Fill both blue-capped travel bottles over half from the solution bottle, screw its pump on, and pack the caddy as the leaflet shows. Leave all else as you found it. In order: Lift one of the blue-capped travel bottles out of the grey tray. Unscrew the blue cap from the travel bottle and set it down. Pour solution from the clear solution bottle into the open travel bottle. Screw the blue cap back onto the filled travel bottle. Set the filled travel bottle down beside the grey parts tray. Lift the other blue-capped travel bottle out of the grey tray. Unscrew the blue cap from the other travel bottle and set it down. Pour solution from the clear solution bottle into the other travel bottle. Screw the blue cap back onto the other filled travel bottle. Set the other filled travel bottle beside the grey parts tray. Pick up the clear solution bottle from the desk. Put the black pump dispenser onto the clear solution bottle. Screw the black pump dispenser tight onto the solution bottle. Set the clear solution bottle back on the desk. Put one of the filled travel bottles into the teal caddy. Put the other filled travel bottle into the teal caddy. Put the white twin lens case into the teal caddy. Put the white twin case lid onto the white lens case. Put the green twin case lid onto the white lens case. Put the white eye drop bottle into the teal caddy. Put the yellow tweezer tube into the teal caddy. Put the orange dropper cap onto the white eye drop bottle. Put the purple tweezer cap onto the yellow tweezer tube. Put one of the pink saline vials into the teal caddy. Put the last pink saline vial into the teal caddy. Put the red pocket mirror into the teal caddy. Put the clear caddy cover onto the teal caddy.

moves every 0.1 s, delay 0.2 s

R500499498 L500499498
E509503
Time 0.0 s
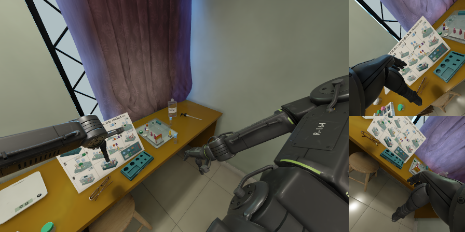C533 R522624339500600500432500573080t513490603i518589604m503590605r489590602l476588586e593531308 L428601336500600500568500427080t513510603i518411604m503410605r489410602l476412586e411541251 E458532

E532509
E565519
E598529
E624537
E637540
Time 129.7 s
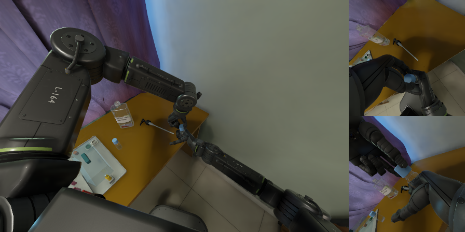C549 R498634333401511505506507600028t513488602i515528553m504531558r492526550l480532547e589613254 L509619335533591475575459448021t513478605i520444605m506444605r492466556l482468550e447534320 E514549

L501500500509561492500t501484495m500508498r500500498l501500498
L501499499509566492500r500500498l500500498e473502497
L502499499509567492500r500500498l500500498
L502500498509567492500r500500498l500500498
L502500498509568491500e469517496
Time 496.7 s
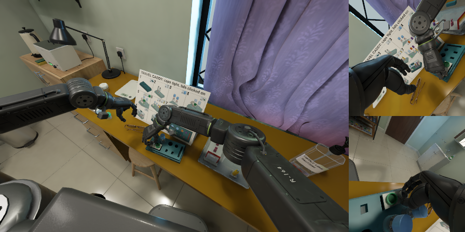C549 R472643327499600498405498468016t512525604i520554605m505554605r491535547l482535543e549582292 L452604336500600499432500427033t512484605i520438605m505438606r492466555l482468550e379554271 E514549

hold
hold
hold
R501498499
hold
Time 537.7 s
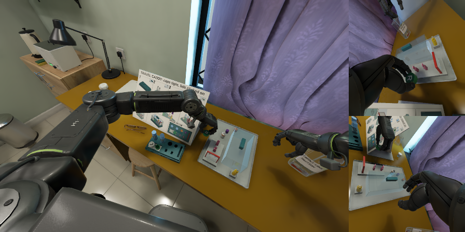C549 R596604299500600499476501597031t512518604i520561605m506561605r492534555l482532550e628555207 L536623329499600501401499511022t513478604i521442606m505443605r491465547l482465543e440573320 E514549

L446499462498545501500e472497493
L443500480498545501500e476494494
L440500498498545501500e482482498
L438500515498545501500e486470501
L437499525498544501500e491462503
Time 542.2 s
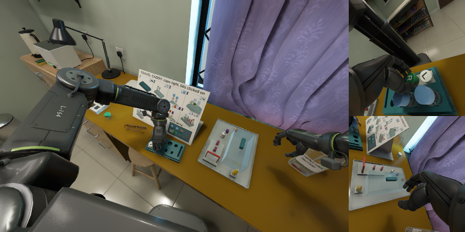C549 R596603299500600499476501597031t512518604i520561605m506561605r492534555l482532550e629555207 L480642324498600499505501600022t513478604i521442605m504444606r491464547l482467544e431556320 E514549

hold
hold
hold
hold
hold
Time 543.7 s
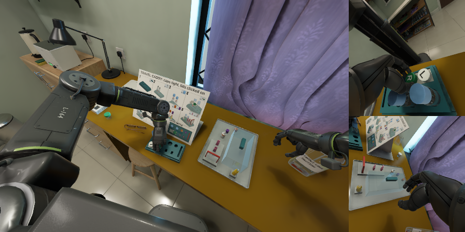C549 R596603299500600499476501597031t512518604i520561605m506561605r492534555l482532550e629555207 L480644324499600498504502600022t513478604i521442605m504444606r491464547l483467545e431558320 E514549

Lt501483495i498509498m500507498l500501501
Lt500492498i499504499m500503499
Lt500501500i500499500m500499500l500499500
Lt500501500l500499499
Lt500501500i500499500m500499500
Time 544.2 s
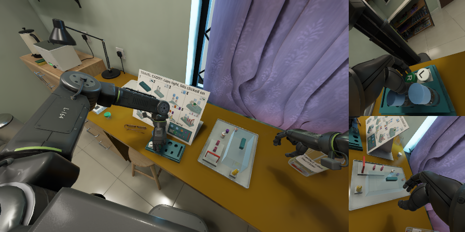C549 R596603299500600499476501597031t512518604i520561605m506561605r492534555l482532550e629555207 L480645324499600498504502600023t513478604i521441605m504443606r491464547l482468546e431559321 E514549

Lt500502500i500498500m500498500
Lt500503500i500497500m500497500
hold
Li499500500m500498500r500502502l501500501
Lr500502505l500500503
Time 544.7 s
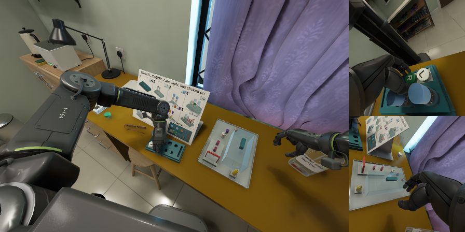C549 R596603299500600499476501597031t512518604i520561605m506561605r492534555l482532550e629554207 L480645324499600498504502600029t513481604i521439605m504440606r491464546l482467545e431559320 E514549

Lm501500500r500501504
L499495499r500500506
L499488499r500500504l501500501
L500487499r500500504l501500501
Ll501500501
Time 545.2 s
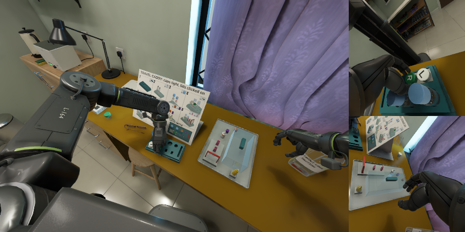C549 R596603299500600499476501597031t512518604i520561605m506561605r492534555l482532550e629554207 L479645324499600498504502600031t513483604i520439605m505439606r492466552l482467547e431558320 E514549

Ll500500502
hold
hold
hold
Lt500498500i500503500m500503499
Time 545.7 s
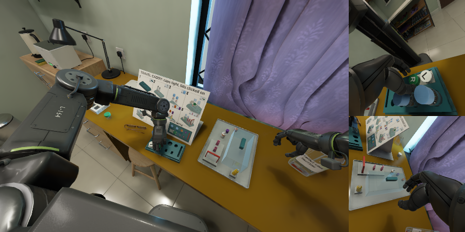C549 R596603299500600499476501597031t512518604i520561605m506561605r492534555l482532550e629555207 L480641324499600498504502600031t513483604i520439605m505439606r492466556l482467550e430557320 E514549

Lt500492500i500508500m500509499
Lt500488500i500512500m500511500
Lt500495499i500503499m500502499
Lt502479492i498511496m499510495r500500498l500500499
Lt500498500i500503500m500503500r500501500l501500500
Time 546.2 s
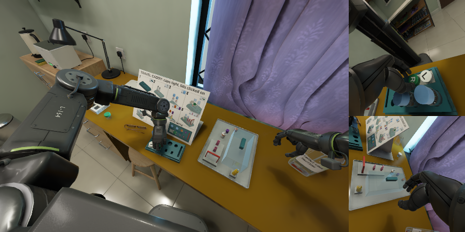C549 R596603299500600499476501597031t512518604i520561605m506561605r492534555l482532550e629555207 L480641324499600498504502600017t513476605i520446606m505447605r492466556l482467550e430557320 E514549

hold
Lt499504502i501498501m500498502r500500501
Lt502479490i498511495m499511494r500499498l500500499
Lt500498499i500502499m500502499r500499500l499500500
Lt501490496i499506498m500505498r500500499l500500499
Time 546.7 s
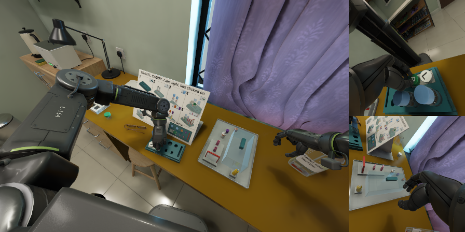C549 R596603299500600499476501597031t512518604i520561605m506561605r492534555l482532550e629555207 L480641324499600498504502600006t513470604i520451605m505451605r492467555l483467550e430557320 E514549

Lt501497499i500503499m500501500r500500498l501500498
Lt500508504i501496502m500495503r500500501l501500501
hold
Lm501496502l500500501
L498502499i500499500
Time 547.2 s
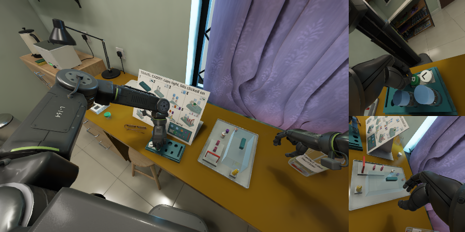C549 R596603299500600499476501597031t512518604i520561605m506561605r492534555l482532550e629555207 L480641324499600498504502600000t513465603i520453605m505453604r492466554l483467549e430557320 E514549

L496504499t500501500
L496505499
L497506499
L498506499
L499508499
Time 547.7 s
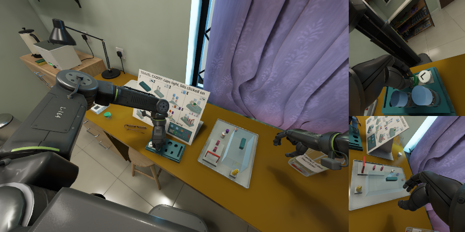C549 R596603299500600499476501597031t512518604i520561605m506561605r492534555l482532550e629555207 L479643324499600498504502600006t513470605i520451605m506451606r492466556l482467550e430557320 E514549

L499510499
L499500500
Lm499499500
Lt499501500
hold
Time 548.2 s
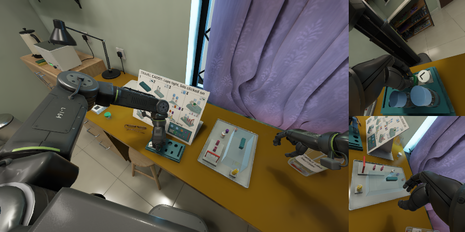C549 R596603300500600499476501597031t512518604i520561605m506561605r492534555l482532550e629555208 L479643324499600499504501600006t513470604i520451605m506451605r492466556l482467550e430558321 E514549

hold
L499500498m501500500
hold
Lt500502500
hold
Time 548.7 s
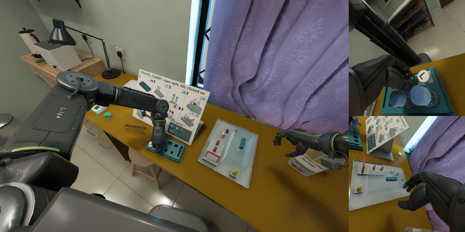C549 R596603299500600499476501597031t512518604i520561605m506561605r492534555l482532550e629555207 L479643324499600498504502600006t513470604i520451605m505450605r492466556l482467550e430558320 E514549

hold
hold
Lt500502501
Lt501494499i499503499m499503499r500500499
Lt501487496i499507498m499507497r500500497l500500498
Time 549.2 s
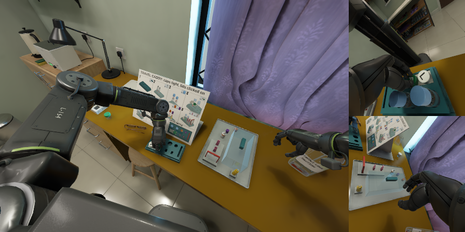C549 R596603299500600499476501597031t512518604i520561605m506561605r492534555l482532550e629555207 L479643324499600498504502600007t513471604i520451605m506450605r492466556l482467550e430558320 E514549

Lt500501500i500499500m500500501r500501500l500500501
Lm500497501r500500501l500500501
hold
hold
Lt500502501
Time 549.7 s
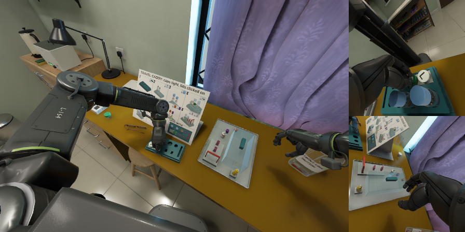C549 R596603299500600499476501597031t512518604i520561605m506561605r492534555l482532550e629554207 L479643324499600498504502600003t513468603i520452605m505452605r492467555l482467550e430558320 E514549

hold
hold
hold
hold
Lt499502501
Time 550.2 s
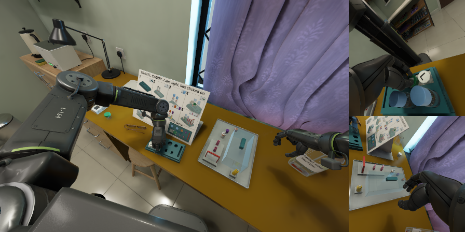C549 R596603299500600499476501597031t512518604i520561605m506561605r492534555l482532550e629555207 L479643324499600498504502600006t513470604i520451605m505451605r492466555l482467550e430558320 E514549

hold
hold
hold
Lt499503500
hold
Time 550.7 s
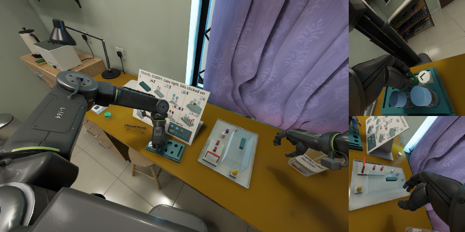C549 R596603299500600499476501597031t512518604i520561605m506561605r492534555l482532550e629555207 L479643324499600498504502600006t513470605i520451605m505451605r492466555l482467550e430558320 E514549

hold
hold
hold
hold
hold
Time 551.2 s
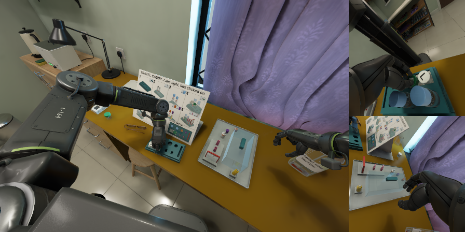C549 R596603299500600499476501597031t512518604i520561605m506561605r492534555l482532550e629555207 L479643324499600498504502600007t512470604i520451605m505451605r492466555l482467550e430558320 E514549

hold
Lt500503501
hold
hold
hold
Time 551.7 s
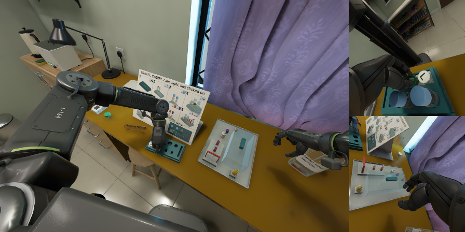C549 R596603299500600499476501597031t512518604i520561605m506561605r492534555l482532550e629555207 L479643324499600498504502600007t512471604i520451605m505451605r492466555l482467550e430558320 E514549

R499500499 L499487499t500507500i500496500m500496500
R499501499501500500500 L499471499t500515500i500490500m500490500
L499453499500498500500i500488500m500488500e491468497
L501443500500494500500t500507499e492460496
R499499499 L513442502500485501500t500501499e496463496
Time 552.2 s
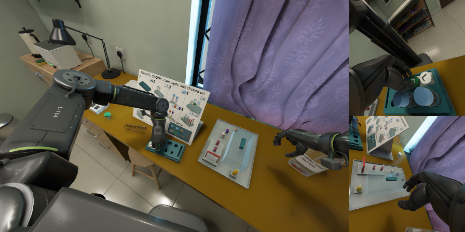C549 R596603299500600500476500597031t512518604i520561605m506561605r492534555l482532550e628555207 L479637324499600498504502600023t513480605i520444605m505444605r492466555l482467550e427553319 E514549

L527449505499475500500t500499500e500474497
L544467509499466500500e508490501
L555484512500461500500e517499505
L562495513500458500500e520508507
L564499513500457500500e520513507
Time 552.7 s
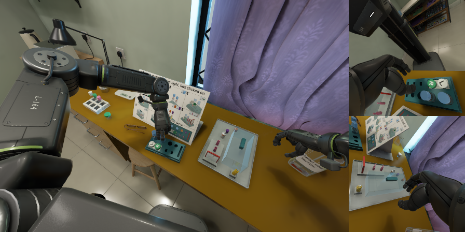C549 R596603300500600500476500597031t512518604i520561605m506561605r492534555l482532550e629555207 L487617326499600498478501598033t513484604i520438605m505438605r492466555l482467550e427542319 E514549

L565500512500457499500e523513507
L565500512501457499500
L565500513502456499500e530501505
L565500513501456499500e537495504
L566500512501456498500e546485501
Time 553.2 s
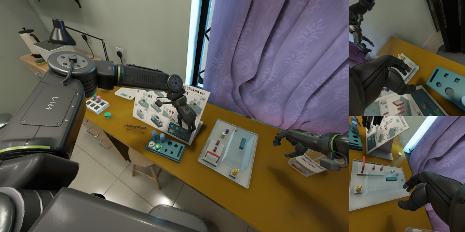C549 R596603299500600500476500597031t512518604i520561605m506561605r492534555l482532550e629555207 L515616332498600498424500565033t513483604i520438605m505438605r492466555l482467550e437546321 E514549

L566499512502457498500e555478497
L565499513502457499500e564475491
L565500512502457499500e573476484
L564502512502456499500e581478475
L561507512502458499500e584488468
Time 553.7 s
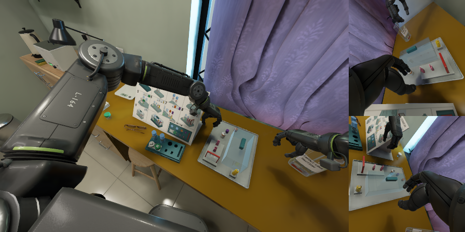C549 R596604299500600500476500597031t512518604i520561605m506561605r492534555l482532550e628555207 L544616338498600498400499505033t513483604i520438605m505438605r492466555l482467550e458539321 E514549

L547523509502465499500e574505469
L531540505502473499500e557522475
L515544502502483499500e537529485
L506538500502491499500e521528492
L502524499
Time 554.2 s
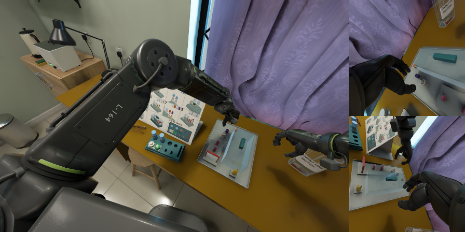C549 R596604300500600500476500597031t512518604i520561605m506561605r492534555l482532550e628555207 L566624343499600498414498450033t513483604i520438605m505438605r492466555l482467550e488537311 E514549

hold
hold
L499500499
hold
hold
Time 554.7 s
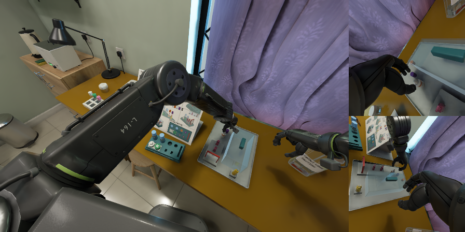C549 R596603299500600500476500597031t512518604i520561605m506561605r492534555l482532550e628555207 L569634343499600499418499443033t513483604i520438605m505438605r492466555l482467550e494544309 E514549

hold
L498499499
hold
hold
hold
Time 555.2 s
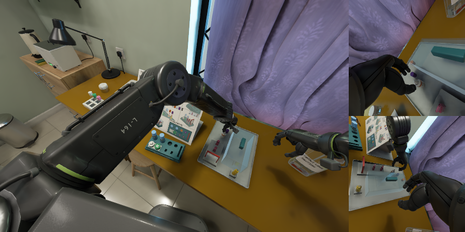C549 R596603299500600500476500597031t512518604i520561605m506561605r492534555l482532550e628555207 L569634343499600500418499443033t513483604i520438605m505438605r492466555l482467550e494544309 E514549

hold
L498499498
L498501499
L498509500500499499500e499511502
L498517501e498519503
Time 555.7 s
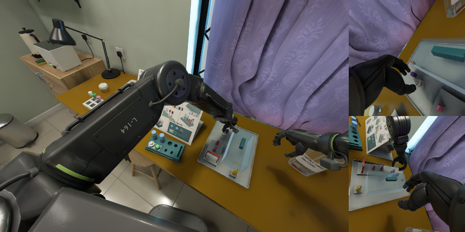C549 R596603299500600500476500597031t512518604i520561605m506561605r492534555l482532550e628555207 L568634343499600500418499443033t513483604i520438605m505438605r492466555l482467550e494544309 E514549

L498522500e497525504
L498523500e497528505
L498522499e496529504
L498519499e495526503
L498512499e498517501
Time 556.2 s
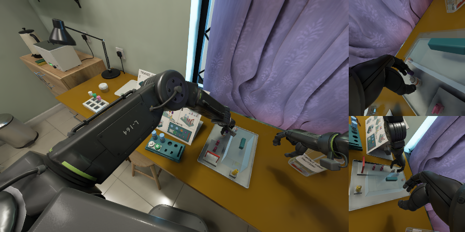C549 R596603299500600500476500597031t512518604i520561605m506561605r492534555l482532550e628555207 L568641343500600499418500442033t513483604i520438605m505438605r492466555l482467550e493551310 E514549

Le499510501
L499501499
hold
hold
hold
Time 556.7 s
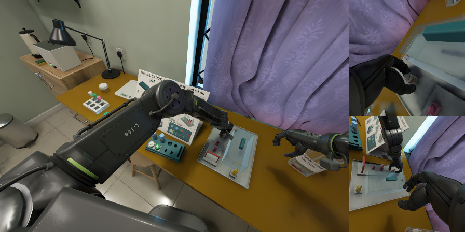C549 R596604299500600500476500597031t512518604i520561605m506561605r492534555l482532550e628555207 L568647344500600499418500442033t513483604i520438605m505438605r492466555l482467550e492558311 E514549

Lt500495500i500504500m500504500
Lt500489500i500510500m500510500
Lt500488500i500511500m500511500
Lt500498500i500502500m500501500
Lt501495498i499501499m500501499r500500499l500500499
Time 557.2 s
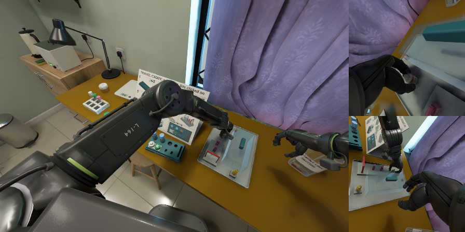C549 R596603299500600500476500597031t512518604i520561605m506561605r492534555l482532550e628555207 L568647344500600500418500442024t513479605i520442605m505442605r492466555l482467550e492558311 E514549

Lt501488496i499503499m500504498r500500497l501500498
Lt501486495i499506498m500506497
Lt501488496i499507498l501500498
Li499508498m500507498r500500498l500500498
Lr500500498
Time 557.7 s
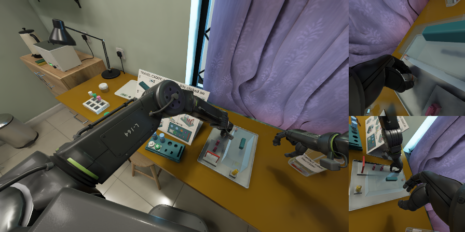C549 R596603299500600500476500597031t512518604i520561605m506561605r492534555l482532550e628555207 L568647344500600500418500442015t513473604i520445605m505445605r492466553l483467548e492558311 E514549

Lr500500498l500500498
Lt501488496r500500498
hold
Li499506498r500500498l500499498
hold
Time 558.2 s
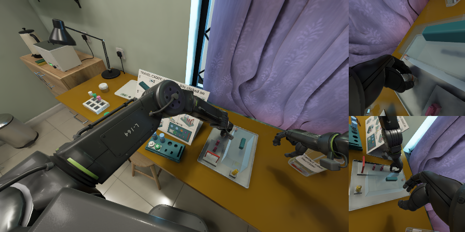C549 R596603299500600500476500597031t512518604i520561605m506561605r492534555l482532550e628555207 L568647344500600500418500442015t513474604i520446605m505446605r492466550l482467546e492558311 E514549

hold
hold
R499499499500499499500 L498484499r500499499l500499499e494494505
L496468498e483485511
R498499500 L486456492500501500500e467476518
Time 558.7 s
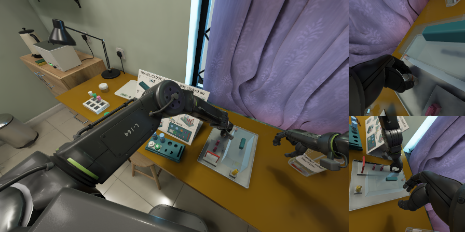C549 R596603299500600500476500597031t512518604i520561605m506561605r492534555l482532550e628555207 L568647344500600500418500442015t513474604i520446605m505446605r492466548l482466544e492558311 E514549

L472455483500503500500e454474522
L455465473500504500500r499499499e436485525
L442477465500505500500e422504524
R499499499 L434487461500506500500
L431491461500506500500
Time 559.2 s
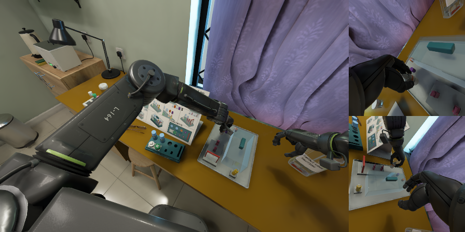C549 R596603300500600500475500597031t512518604i520561605m506561605r492534555l482532550e628555207 L560631339500600500417500444015t513474604i520446605m505446605r492465547l482465543e476549319 E514549

L429492465499506500500
L427492471499506501500
L424491485498506501500e428484489
L423491498499506501500e429478482
L425491509498506501500e427484475
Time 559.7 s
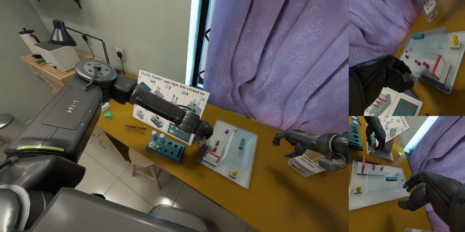C549 R596604300500600500475500597031t512518604i520561605m506561605r492534555l482532550e628555207 L531627324501600501413501451015t513474604i520446605m505446605r491465547l482465543e443551323 E514549

L430491514499506501500e430494470
L442496514e442504471
L457500510499503500500e461507477
L476502506e479505487
L489501502
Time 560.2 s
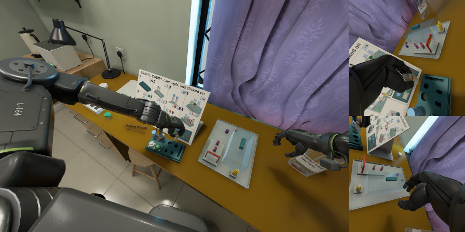C549 R596603300500600500475500597031t512518604i520561605m506561605r492534555l482532550e629555207 L501623327501600501409501459015t513473604i520446605m505446605r491465547l482465543e412546312 E514549

hold
L499500499
hold
hold
Lt500489497m500507497r500499500
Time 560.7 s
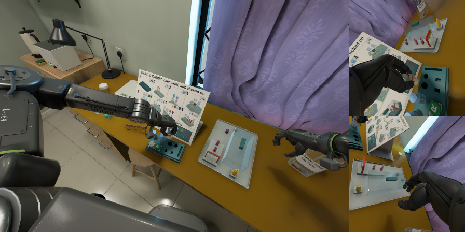C549 R596604300500600500475500597031t512518604i520561605m506561605r492534555l482532550e629555207 L494623329500600500408500460015t513473604i520446605m505446605r491465547l482465543e406548308 E514549

hold
hold
L500506500500501501500
L501516501
L501525501500501501500
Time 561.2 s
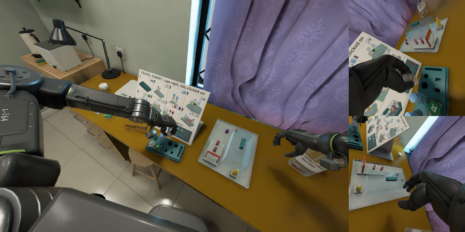C549 R596604300501600500475500597031t512518604i520561605m506561605r492534555l482532550e629555207 L494623329500600500408500460015t512474604i520446605m505446605r491464547l482465543e406548308 E514549

L500529500
L499529499
L499528499
L499521499
L499512499
